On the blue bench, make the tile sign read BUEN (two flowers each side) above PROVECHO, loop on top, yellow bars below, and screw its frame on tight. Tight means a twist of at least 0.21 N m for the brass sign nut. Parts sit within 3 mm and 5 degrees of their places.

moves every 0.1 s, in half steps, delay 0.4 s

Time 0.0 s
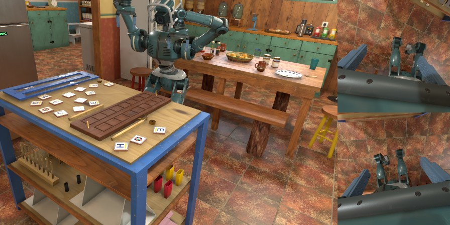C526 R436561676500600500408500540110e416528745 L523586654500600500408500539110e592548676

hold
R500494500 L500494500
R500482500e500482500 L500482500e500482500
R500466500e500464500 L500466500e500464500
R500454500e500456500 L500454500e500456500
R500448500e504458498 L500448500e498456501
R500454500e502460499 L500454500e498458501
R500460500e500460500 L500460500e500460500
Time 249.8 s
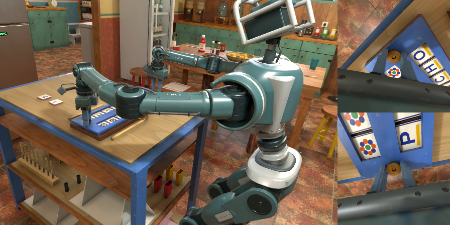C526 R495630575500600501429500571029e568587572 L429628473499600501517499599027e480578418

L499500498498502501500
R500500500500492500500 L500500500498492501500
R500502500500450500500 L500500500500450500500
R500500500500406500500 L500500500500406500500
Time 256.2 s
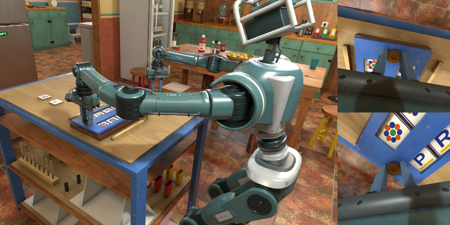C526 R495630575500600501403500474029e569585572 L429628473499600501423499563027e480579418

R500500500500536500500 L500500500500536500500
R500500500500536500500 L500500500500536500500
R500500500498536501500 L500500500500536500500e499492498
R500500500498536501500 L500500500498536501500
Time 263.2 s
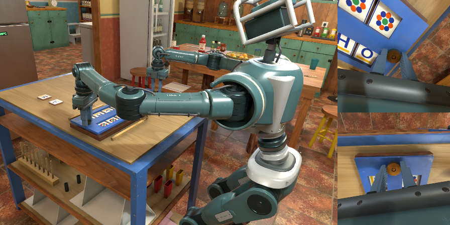C526 R495630575500600501593500462029e569581573 L429628473500600501479501402028e480580418

L500500500500514500500
L500500500500524500500
L500500500500520500500
hold
hold
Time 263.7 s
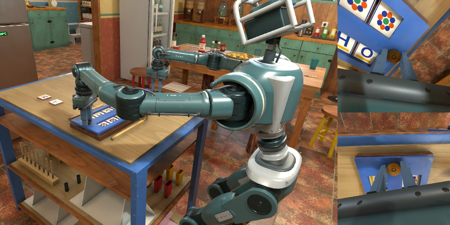C526 R495630575500600501593500462029e569581573 L429628473500600501481501402028e480580418

R500500500500514500500
R500500500500530500500
R500500500500536500500
R500500500500536500500
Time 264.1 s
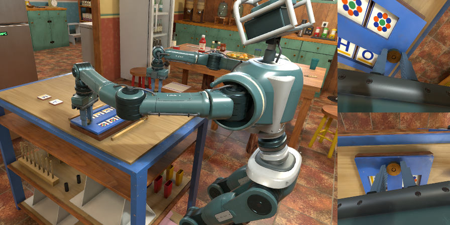C526 R495630575500600501593500462029e569581573 L429628473500600501471501404028e480580418

R500500500500536500500
R500500500500536500500
R500500500501538502500
R500500500500486500500 L500500500500500500500
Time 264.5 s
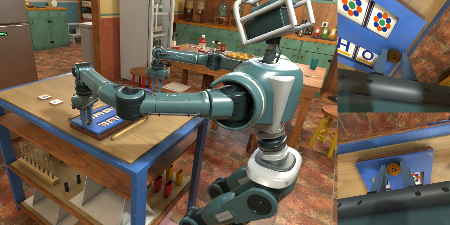C526 R495630575500600501582500443028e569582573 L429628473500600501471501404028e480580418

hold
R500500500
hold
hold
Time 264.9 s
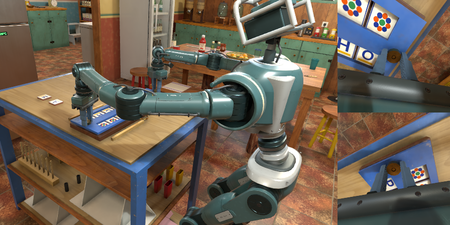C526 R495630575500600501573500432028e569582573 L429628473500600501471501404028e480580418

R500500500500512500500
R500500500500524500500
R500500500500520500500
R500500500500510500500
hold
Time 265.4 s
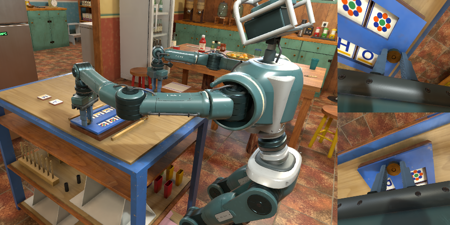C526 R495630575501600501576500435027e569581573 L429628473500600501471501404028e480580418

hold
R500500500500502500517 L500500500500500500517
hold
hold
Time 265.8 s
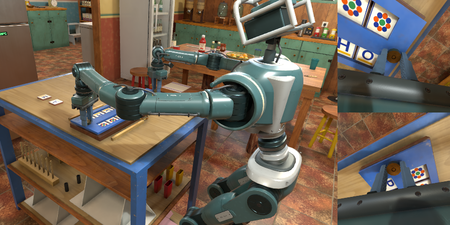C526 R495630575501600501569500427028e569582573 L429628473500600501471501404028e480580418

hold
hold
hold
R500496500500500500535 L500496500500500500535
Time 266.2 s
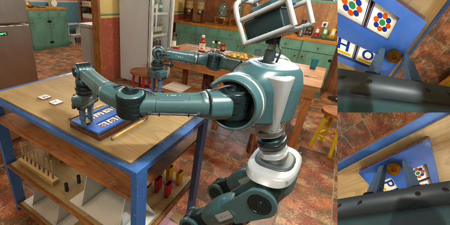C526 R495630575501600501568500427045e569582573 L429628473500600501471501404045e480580418

R500490500 L500490500
R500470500 L500470500
R503446501 L499446498
R516426506 L499426485
R536416514 L499416465
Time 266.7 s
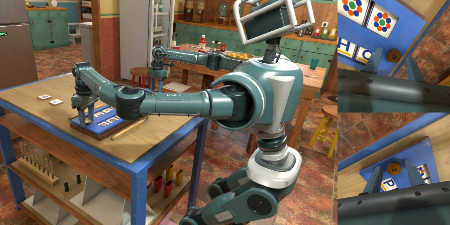C526 R495628575501600501568500427063e569581573 L429626473500600501471501404062e480579418

R554414520 L497414444
R569420524e559456545 L497420428
R564438522e558452538 L497438433
R543464515e537466522 L499464456
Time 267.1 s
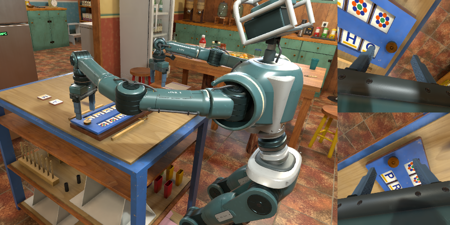C526 R499614576500600501568500427080e572574576 L429612469499600501471501404080e481573417

R519486507e515484508 L499484479
R505496502e505494502
hold
hold
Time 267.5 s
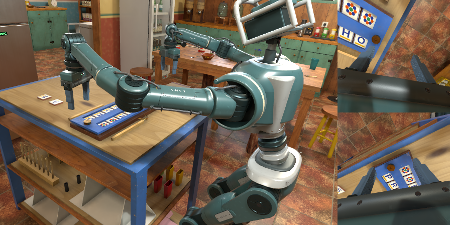C526 R511601581500600501568501427080e583565583 L428599456499600501471501404080e482568409

hold
hold
L500500500
hold
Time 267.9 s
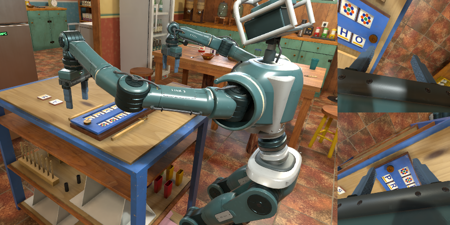C526 R512600581501600501568500427080e584565584 L428598455500600501471501404080e483568409

hold
hold
hold
hold
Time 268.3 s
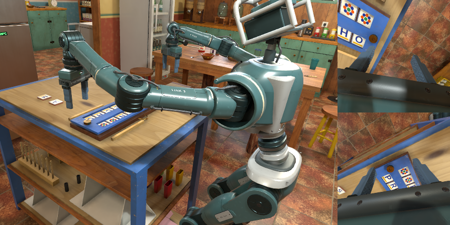C526 R512600581501600501568500427080e584565583 L428598455500600501471501404080e483568409

hold
hold
hold
hold
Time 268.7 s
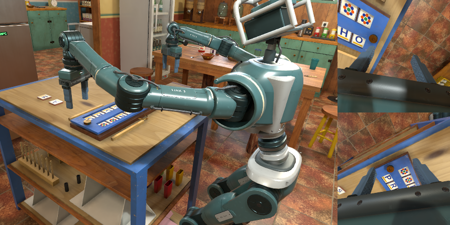C526 R512600581501600501568500427080e584565583 L428598455500600501471501404080e483568409

done
